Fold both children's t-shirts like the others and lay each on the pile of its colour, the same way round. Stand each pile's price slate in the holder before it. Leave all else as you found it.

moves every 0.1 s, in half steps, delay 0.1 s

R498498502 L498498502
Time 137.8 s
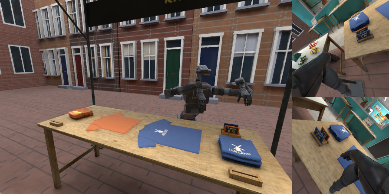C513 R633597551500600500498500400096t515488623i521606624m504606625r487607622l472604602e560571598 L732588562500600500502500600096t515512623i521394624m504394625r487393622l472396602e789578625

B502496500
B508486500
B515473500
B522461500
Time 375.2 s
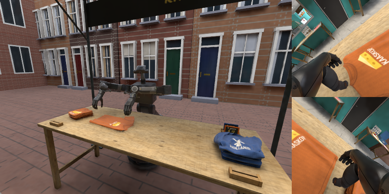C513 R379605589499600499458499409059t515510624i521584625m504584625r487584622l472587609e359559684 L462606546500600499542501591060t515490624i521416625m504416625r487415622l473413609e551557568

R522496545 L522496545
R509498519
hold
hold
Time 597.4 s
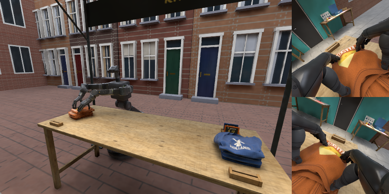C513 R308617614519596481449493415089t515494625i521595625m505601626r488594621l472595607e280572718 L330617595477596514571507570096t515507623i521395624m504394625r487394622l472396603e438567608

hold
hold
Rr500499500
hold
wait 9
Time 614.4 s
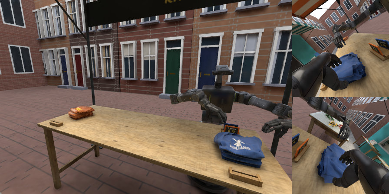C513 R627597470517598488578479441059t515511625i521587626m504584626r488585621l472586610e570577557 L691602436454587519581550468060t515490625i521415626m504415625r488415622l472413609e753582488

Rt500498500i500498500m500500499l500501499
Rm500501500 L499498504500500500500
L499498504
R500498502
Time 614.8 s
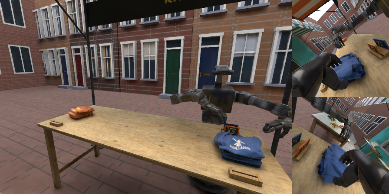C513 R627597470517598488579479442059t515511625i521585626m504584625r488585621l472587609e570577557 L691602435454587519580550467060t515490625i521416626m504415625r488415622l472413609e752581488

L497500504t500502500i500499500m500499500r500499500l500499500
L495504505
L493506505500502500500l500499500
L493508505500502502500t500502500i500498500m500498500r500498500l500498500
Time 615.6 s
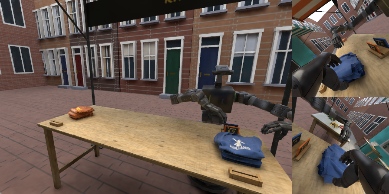C513 R627597470516598488579479442060t515510625i521585626m504584625r488585621l472587609e570577557 L689605436453586521579551466065t515493625i521413626m504413625r488413622l472411609e751583488

L493508507500502502500
L493508505500502502500
L493508505
L493506505t500502500i500499500m500499500r500498500l499497499
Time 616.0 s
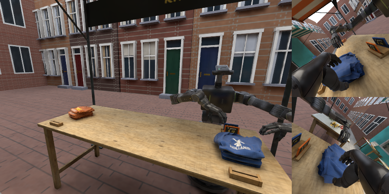C513 R627597470516598488579479442060t515510625i521585626m504584625r488585621l472587609e570577557 L688607436452585521578552465068t515495625i521412626m504411625r487411622l473411609e749584487

L493508505500502500500i500498500m500498500
L493506505500502502500
L493508507
L493508507500502502500
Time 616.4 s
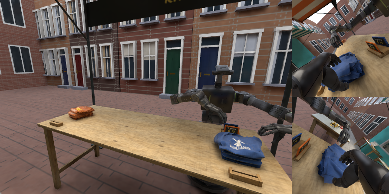C513 R627597470517598488579479442060t515510625i521585626m504584625r488585621l472587609e570577557 L687609437452585522577553465071t515496625i521410626m504410625r487409622l472410609e748586488

L493508505
L491506505t500502500i500498500m500498500r500498500l500496499
L493506507502502500500
L493506507
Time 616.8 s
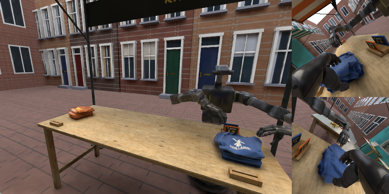C513 R627597470516598488579479442060t515510625i521585626m504584625r488585621l472587609e570577557 L685611437452584523576554464075t515498625i521408626m504408625r487408622l472407608e747586487

L493508505
L493508505500502502500
L493508507t500501500
L493506507
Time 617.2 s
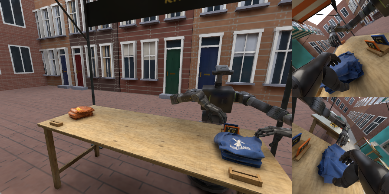C513 R627597470516598488579479442060t515510625i521585626m504584625r488585621l472587609e570577557 L684613438451584524575554463075t515498625i521408626m504408625r487408622l472406607e745587487

L495506507
L495506507
L493508505500500502500
L493508505
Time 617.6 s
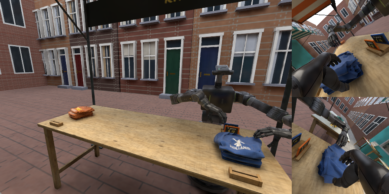C513 R627597470516598488579479442060t515510625i521585626m504584625r488585621l472587609e570577557 L682615438451584524575555463076t515499625i521408626m504408625r487408622l472406607e745589488

L493508507e494498497
L493506507e496498497
L495506505502500502500e492500499
Re500494498 L493508507e490506499
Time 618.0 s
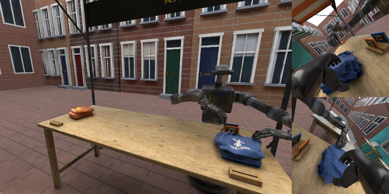C513 R627597470517598488579479442060t515510625i521585626m504584625r488585621l472587609e570577557 L681618439450583525574556464076t515499625i521408626m504408625r487408622l472406607e745589488

L493508507
R500496502 L493506507
L495506507
L493506507
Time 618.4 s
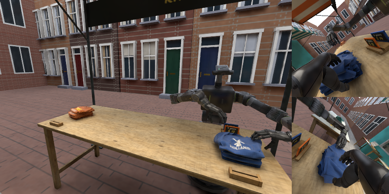C513 R627597470516598488579479442060t515510625i521585626m504584625r488585621l472587609e570576557 L680619440450583525574556464076t515499625i521408626m504408625r487408622l472406607e745590488

L493508507500500502500
L493508507
L493506507
L493506505
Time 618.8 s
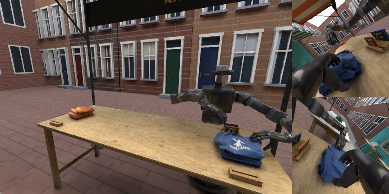C513 R627597470516598488579479442060t515510625i521585626m504584625r488585621l472587609e570576557 L678621440449582525574557464076t515499625i521408626m504408625r487408622l472406607e745592488

L495506505
L497502506502500500500
hold
hold
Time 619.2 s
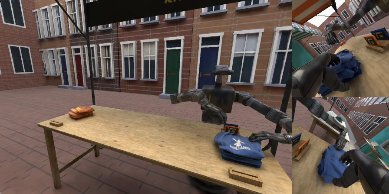C513 R627597470516598488579479442060t515510625i521585626m504584625r488585621l472587609e570576557 L678622441449582526574557464076t515499625i521408626m504408625r487408622l472406607e744593488

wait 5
L495494505498500502500t500497500i500503500m500503500r500503500l500503501
L493492507i500504500m500505500r500505500l500506502
L493492507t500497500i500504500m500505500r500505500
L495494507t500497500i500504500m500505500r500505500l500506501
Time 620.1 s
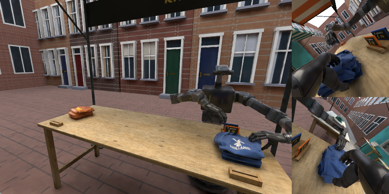C513 R627597470517598488579479442060t515510625i521585626m504584625r488585621l472587609e570576557 L676621441448582525573558464069t515496625i521412626m504412625r487412622l472411609e745593488

L495494505t500497500i500504500m500505500r500505500
L495494505t500494500i500504500m500505500r500505500l500505500
L493492507t500491500i500504500m500505500r500505500l500504500
L493492507t500490500i500504500m500505500r500505500l500504500
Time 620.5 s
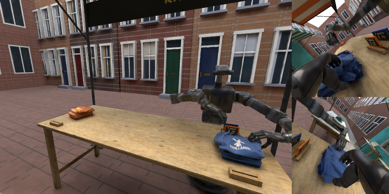C513 R627597470517598488579479442060t515510625i521585626m504584625r488585621l472587609e570576557 L675621442448582525573558464056t515489625i521417626m504419625r487419622l472418609e745593488

L493492507t500497500i500505500m500505500r500505500l500504500
L493492507t500497500i500505500m500505500r500505500l500504500
L493492507498500498500t500497500i500505500m500505500r500505500l500504500
L493492507497500495500t500494500i500505500m500505500r500505500l500504500
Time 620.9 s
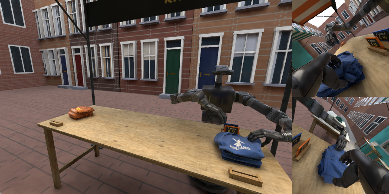C513 R627597470517598488579479442060t515510625i521585626m504584625r488585621l472587609e570576557 L674620443449582525574557463047t515485625i521422626m504424625r488424622l472422609e746593488

L493492505497500494500i500506500m500505500r500505500l500504500
L493492507497500494500t500493500i500506500m500505500r500505500l500504500
L493492507497500494500i500506500m500505500r500505500l500504500
L493490507497500494500t500494500i500506500m500505500r500505500l500505500
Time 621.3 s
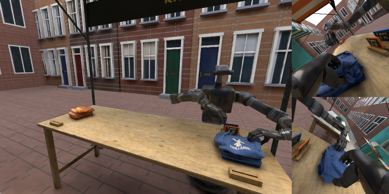C513 R627597470516598488579479442060t515510625i521585626m504584625r488585621l472587609e570576557 L673619443453585523576552462033t515478625i521430626m504431625r488431622l472428609e746592488

L491490507497500494500t500494499i500506500m500505500r500505500l500505500
L491492507497500494500t500493499i500506500m500505500r500505500l500505500
L491492507497500495500t500493500i500506500m500505500r500505500l500505500
L493492507497500495500t500495500m500505500r500504500l500505500
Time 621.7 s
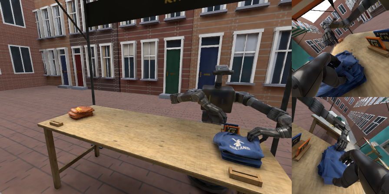C513 R627597470516598488579479442060t515510625i521585626m504584625r488585621l472587609e570576557 L671617444456588521578548461020t515472625i521438626m504437626r488437622l472434609e747590488

Lt500495500
Lt500496499i500503499r500504500l500505500
L500498502t500491498i500506499m500503499r500507500l500507500
Lt501487496i500509498m500504498r500507500
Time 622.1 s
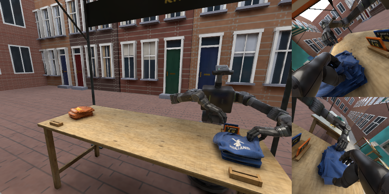C513 R627597470517598488579479442060t515510625i521585626m504584625r488585621l472587609e570576557 L671617444457588520579547461013t515468624i521441625m504440625r487441622l472440610e747590488

Lt501486496i500508498m500504498l501504500
Li500507498m500504499l501503500
Lr500502499
Lt501489496i499508497r500503499
Lt501488496m500504499l500502500
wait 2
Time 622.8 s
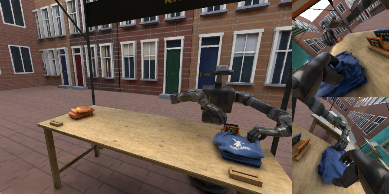C513 R627597470517598488579479442060t515510625i521585626m504584625r488585621l472587609e570576557 L671617444457588520579547461007t515465624i521443625m504443625r487446622l472446610e747590488

hold
L497496504500500498500
L493496505r500502500
L491496507498500498500
L489496509498500498500
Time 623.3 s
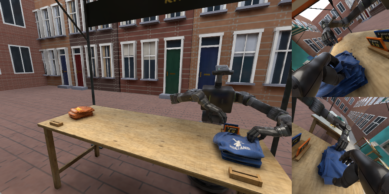C513 R627597470517598488579479442060t515510625i521585626m504584625r488585621l472587609e570576557 L669617445459589520579546461007t515465624i521443625m504443625r487447622l472446610e746590488

L489496509499500496500
L488496510
L488498510
L491500509498500498500
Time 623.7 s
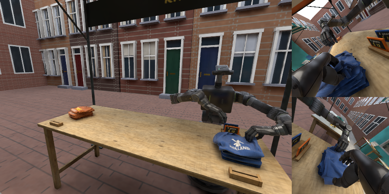C513 R627597470517598488579479442060t515510625i521585626m504584625r488585621l472587609e570576557 L667617446460590520580545460007t515465624i521443625m504443625r487447622l472446610e746590488

L491500507
L491500507
L497500506t501492497i500505498m501501499r500499500l500497500
L502502502t500498500i500500499m501498500r500494500l500495500
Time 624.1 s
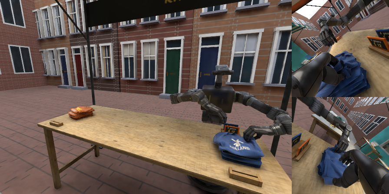C513 R627597470517598488579479442060t515510625i521585626m504584625r488585621l472587609e570576557 L666618447461590519581544460007t515465623i521443625m504443625r487446622l473445610e746590488

L506502501t500508501i500491500m500490500r501488500l500487500
L506500503t499504501i500495500m500495500r501492499l500494499
L508498503t499509500i500491500m500491500r501490499l501493500
L508498503t500506500i500497500m500498500r500497500l500496500
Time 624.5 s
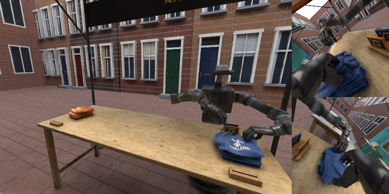C513 R627597470517598488579479442060t515510625i521585626m504584625r488585621l472587609e570576557 L667618447461590519581544460021t515470624i521434625m504434625r488434621l473435609e746590488

L510496503t500512500i500493500m500494500r500493500l500490500
L512494504i500498500m500498500r500498500l500495500
L514490502t500514500i500493500m500493500r500493500l500491500
L516486500t500510500i500497500m500497500r500497500l500497500
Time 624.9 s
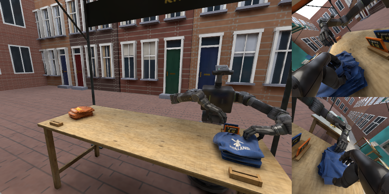C513 R627597470517598488579479442060t515510625i521585626m504584625r488585621l472587609e570576557 L669617447461590519581544460034t515479624i521430625m504430625r488430621l473428610e748590488

L520480499t500513500i500492500m500492500r500492500l500492500
L525474495t500501500i500496500m500496500r500496500l500496500e510482499
L529468494500498500500t500502500i500492500m500491500r500491500l500491500
L533464493500494500500t500502500i500492500m500492500r500491500
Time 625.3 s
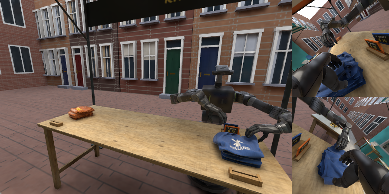C513 R627597470517598488579479442060t515510625i521585626m504584625r488585621l472587609e570576557 L674613445461590519581544461050t515487624i521423625m504423625r488422622l472420610e751587488

L538458491500492500500l500495500
L542452488500492500500l500497500
L542448488500494500500
L542450488500494500500
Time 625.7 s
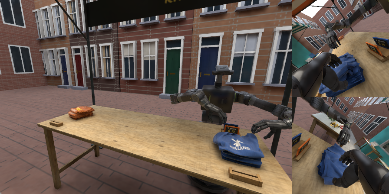C513 R627597470516598488579479442060t515510625i521585626m504584625r488585621l472587609e570576557 L683604443460590517583544465059t515490624i521416625m504416625r488415622l472414610e756583489

L540452485500492500500
L536460487500492500500
L527470492500492500500
L519482497500494498500
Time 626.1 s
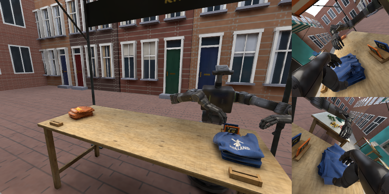C513 R627597470516598488579479442060t515510625i521585626m504584625r488585621l472587609e570576557 L690596439459590515585544470060t515490624i521416625m504416625r488415622l472413610e760580490

L510488499
hold
hold
hold
hold
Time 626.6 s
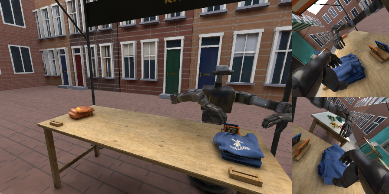C513 R627597470516598488579479442060t515510625i521585626m504584625r488585621l472587609e570576557 L691595439459590515585543471060t515490624i521416625m504416625r488415622l472413610e760579490

R502498502t500499500
R506502501
R508504499
R510504499498500498500t500499500i500501500m500501500r500501500l500501500
R508504499 L499498504
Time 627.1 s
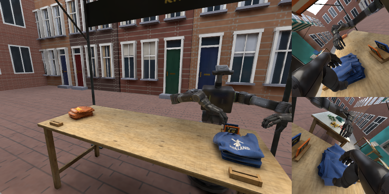C513 R629598469517598487579479442061t515509625i521585626m504585625r488585621l472588609e570576556 L691595439459590515585543471060t515491624i521416625m504416625r488415622l472413610e760579490

R508504499
R508504499500498500500
R508504499
R508506499
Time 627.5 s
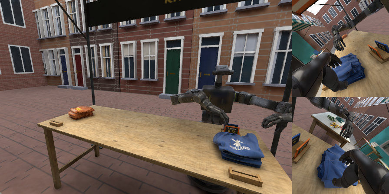C513 R630599469518598487579478443062t515509625i521585626m504585625r488586621l472588609e571577555 L691595439459590515585543471060t515491624i521416625m504416625r488415622l472413610e760579490

R508506499498500498500t500498500i500501500m500501500r500501500
R508506501
R508504501t500499500
R508506499
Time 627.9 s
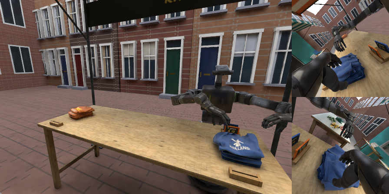C513 R632601468518597487579477443064t515507625i521586626m504586625r488586621l472588609e572578555 L691595439459590515585543471060t515490624i521416625m504416625r488415622l472413610e760579490

R508506499498498500500
R506506499
R506506501498498498500t500499500i500501500m500501500r500501500l501499501
R506506501
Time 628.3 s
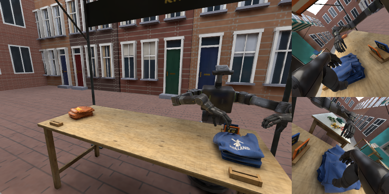C513 R634602468519597486580477444064t515507625i521586626m504586625r488587621l472589609e573580554 L691595439459590515585543471060t515491624i521416625m504416625r488415622l472413610e760579490

R506506501m500501500l500501500
R506506499
R506508499
R506508501498500498500
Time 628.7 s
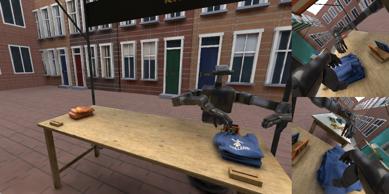C513 R635604467519597486580476444065t515507625i521587626m504587625r488587621l473588609e573581553 L691595439459590515585543471060t515491624i521416625m504416625r488415622l472413610e760579490

R506508501t500499500i500501500m500501500r500502500l500502499
R504508501
R504508501500498500500m500501500
R504510501
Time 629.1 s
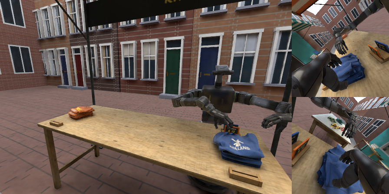C513 R637607466520597486580475445067t515506625i521588626m504588625r488589621l473587610e574582553 L691595439459590515585543471060t515491624i521416625m504416625r488415622l472413610e760579490

R504508501498498498500
R504508501
R502508502
R502510502
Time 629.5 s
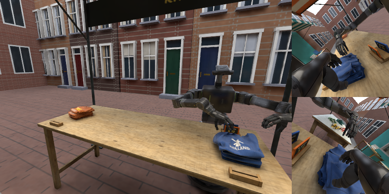C513 R638609466522597485580474446067t515506625i521588626m504588625r488589621l473587610e574584553 L691595439459590515585543471060t515491624i521416625m504416625r488415622l472413610e760579490

R502510502
R502510502
R502510502
R502510500
